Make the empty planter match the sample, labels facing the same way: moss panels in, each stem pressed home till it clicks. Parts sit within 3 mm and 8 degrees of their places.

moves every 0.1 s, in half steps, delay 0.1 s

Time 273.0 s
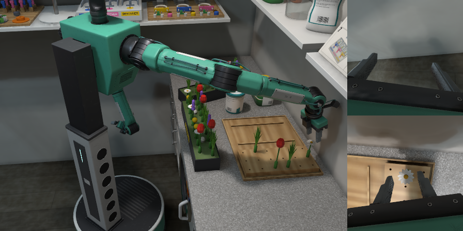C535 R650723531525596510534501406049e546643520 L400841717447544572575565516110e400731702

R496500499
hold
hold
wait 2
R495496503
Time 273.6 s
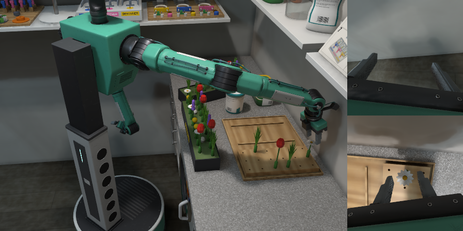C535 R650725531526596509533500406049e547643520 L400841717447544572575565516110e400731702

hold
hold
hold
R498506501
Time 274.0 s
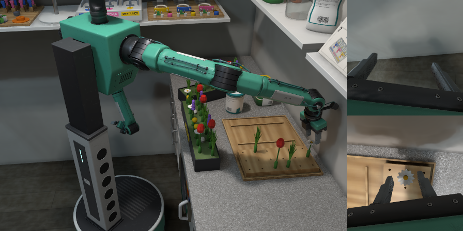C535 R649725531526596509533500406049e547643520 L400841717447544572575565516110e400731702

R496516501
R496524499
R496526499
R496520501
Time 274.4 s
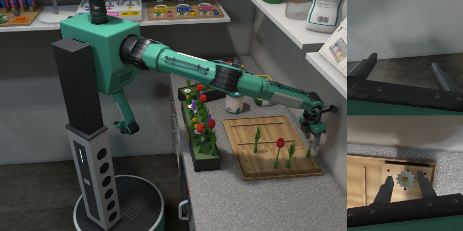C535 R649729531525596509534500406049e547645521 L400841717447544572575565516110e400731702

R496514501
hold
hold
R496496499500500500460
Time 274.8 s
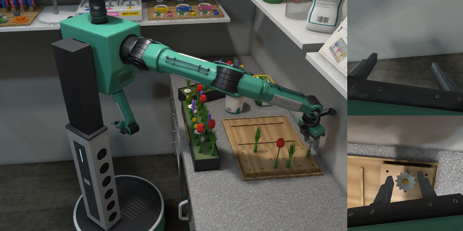C535 R649732532526596509533500406049e548646522 L400841717447544572575565516110e400731702

R496496499500500500460
R498498499500500500460
R498498501500500500490
R496496501498500499490
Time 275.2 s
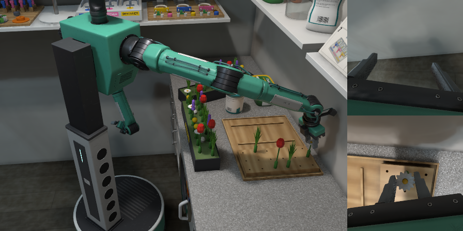C535 R649732531525596509533500406036e548646522 L400841717447544572575565516110e400731702

R496484499498500499490
R496468501500500500500
R493446510
R489430522500498500500
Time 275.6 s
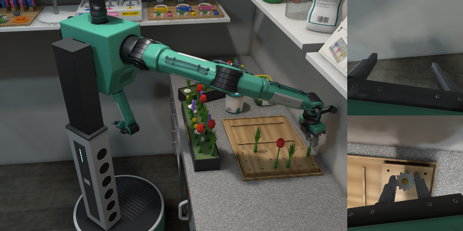C535 R649728532525596508533500406036e547645521 L400841717447544572575565516110e400731702

R476438553502494501500
R464452581502492501500
R460462595500490500500
R459466597500490500500
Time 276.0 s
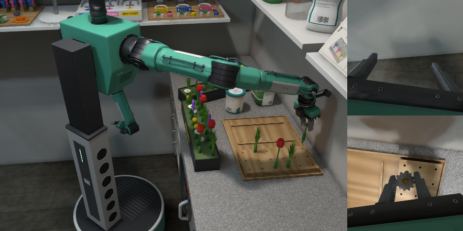C535 R644716545525596510538500407036e544638517 L400841717447544572575565516110e400731702

R459466597502490501500
R459466597502490501500
R460466595502490501500
R458466596502490501500
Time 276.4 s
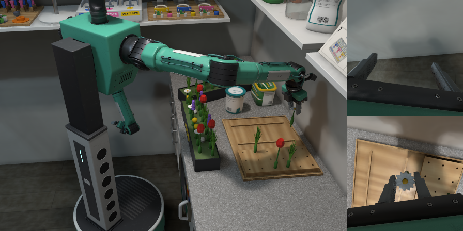C535 R635709567524596512545500411036e543635516 L400841717447544572575565516110e400731702

R458464596500490500500
R459464598500492500500
R459466597500492500500
R458466596500490500500
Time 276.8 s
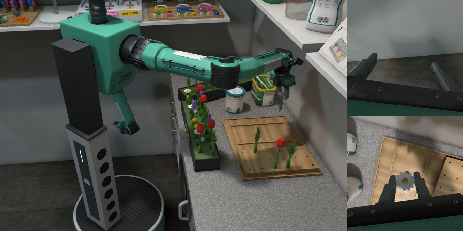C535 R627702588523596513551500414036e545638518 L400841717447544572575565516110e400731702

R458466596502490501500
R459466597502490501500
R459466597500490500500
R461468599500490500500e537548561
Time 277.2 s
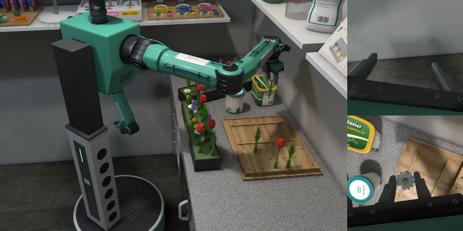C535 R618694609522596515557500418036e550647525 L400841717447544572575565516110e400731702

R464472602500490500500
R468476601500490500500
R472484602500490500500
R478490606500490500500
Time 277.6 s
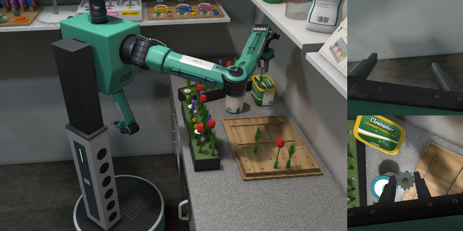C535 R611689632520596517563500423036e558657540 L400841717447544572575565516110e400731702

R483496608500490500500
R488500607500490500500
R492506608501490498500
R498512608502490499500
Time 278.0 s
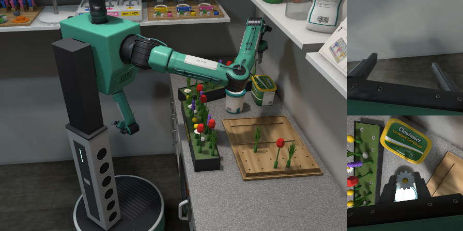C535 R609689653519597518568500427036e564665562 L400841717447544572575565515110e400731702

R503518603502490499500e506510600
R508522602501490498500e502502601
R510524601501490498500
R512526601501490498500
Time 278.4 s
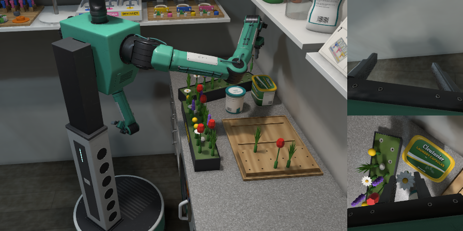C535 R611694680517597519574500433036e566668584 L400841717447544572575565516110e400731702

R513526600501492498500
R512528601502492499500
R513532600502490499500
R511538591501490498500
